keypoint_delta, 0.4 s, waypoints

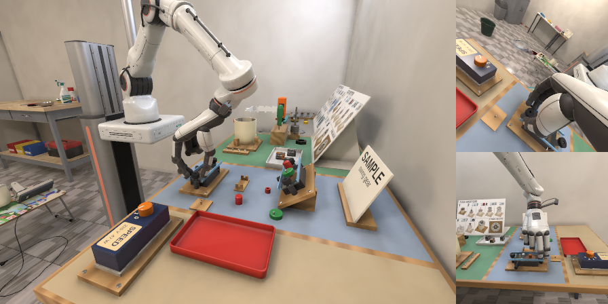R -105 269 573, 1 100 0, -98 1 20, 29, tips 21 42 177, 34 92 177, 9 91 178, -14 58 89, -31 57 80. Base. Camera 340, -1 34 94, 100 3 0

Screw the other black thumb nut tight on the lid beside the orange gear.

R500499502480501529516500465t501502500i500499501m500499500r500500504l500499503 B500500500
